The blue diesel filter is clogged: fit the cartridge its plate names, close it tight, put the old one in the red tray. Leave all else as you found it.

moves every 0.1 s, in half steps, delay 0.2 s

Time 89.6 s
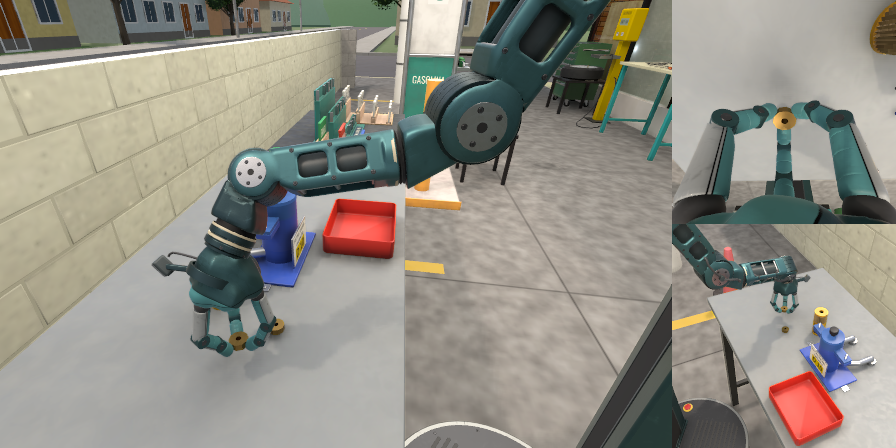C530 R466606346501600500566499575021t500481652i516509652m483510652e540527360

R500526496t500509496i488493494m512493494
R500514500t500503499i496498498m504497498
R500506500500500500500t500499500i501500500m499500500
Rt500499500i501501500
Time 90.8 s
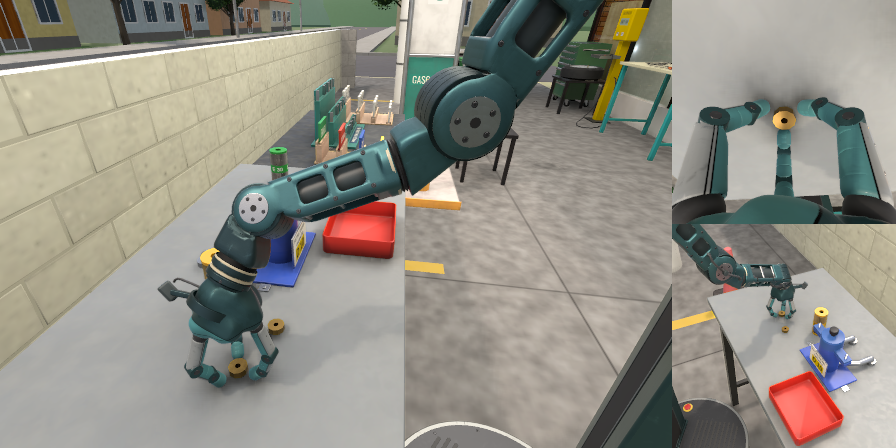C530 R466614343500600500572500570040t500471652i525514652m476514652e537525358

Rt500507499i492495498m509495498
Rt500513496i485491494m515491494
R500500500t500513496i484491494m516491494
R500496500t500496502i505503503m495503503
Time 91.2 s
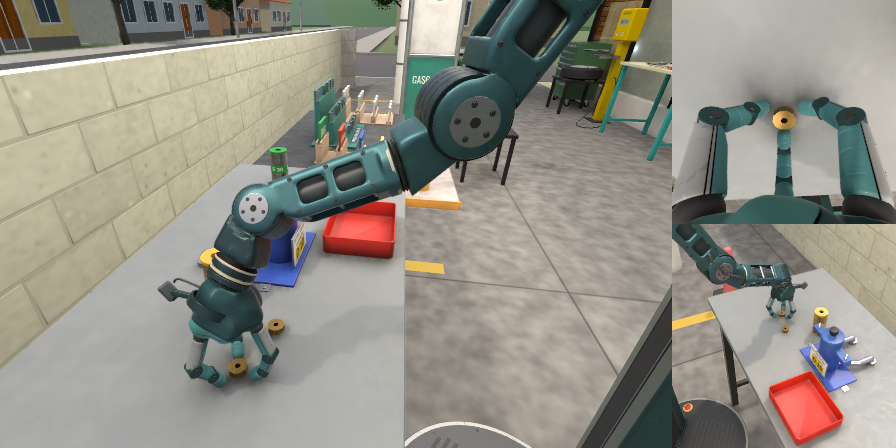C530 R466614343500600500572500570035t500473652i522513651m478513651e537525358

R500482500t500492503i509505504m491505504
R502466504499500503500t500490503i511506504m489507504
R502452517498500513500t500494501i507504501m493504501
R505442534497500524500t500498500i503501500m497502500
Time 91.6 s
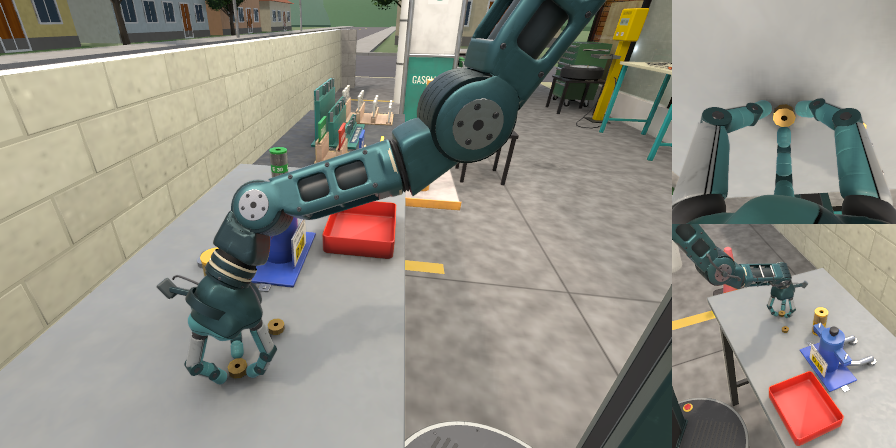C530 R466612343500600500572500570037t500473652i523513652m477513652e538526358

R508436553499500532500m500500499
R510436565501500536500
R509436577503500535500
R509438584506500533500
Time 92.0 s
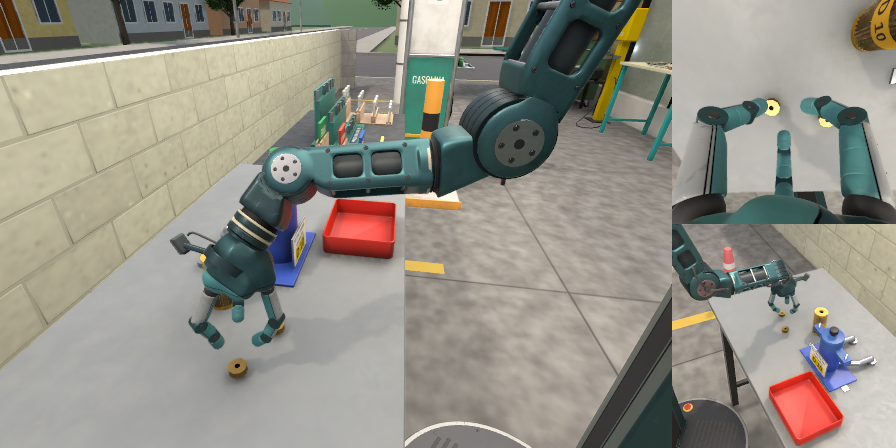C530 R467600351482598499571514570046t500469653i527516653m473515652e552531361

R507438589508502527500
R505440590510502519500
R504442591510502510500
R506446592510502501500
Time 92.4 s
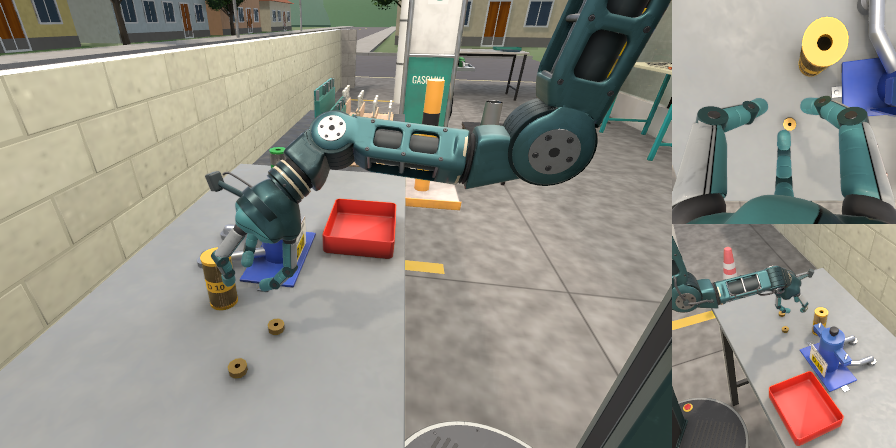C530 R468587368461592502567526570045t500469653i527516653m474515652e565534363

R505448593510502493500
R504448596508502485500
R502450597503502476500
R503452598500502470500
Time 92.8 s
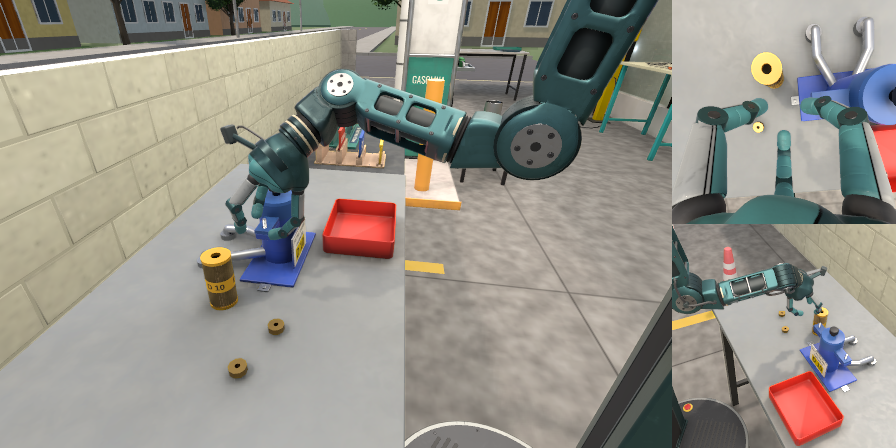C530 R469575387462592509567521571045t500469653i527516653m474515652e564534366

R502458597495502466500
R502464592491500466500
R501476581490500469500
R502488567490500473500
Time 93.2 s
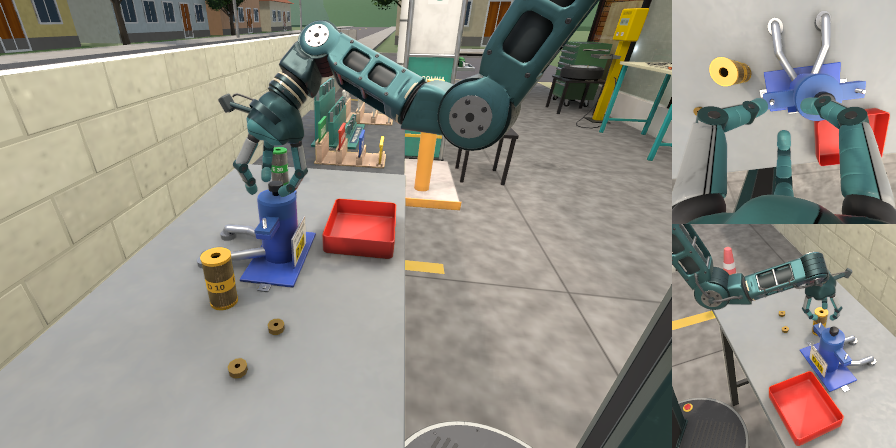C530 R470566407481598508571508570045t500469653i527516653m474515652e549529378

R502502542491500480500
R501510522493500488500
R500512509
hold
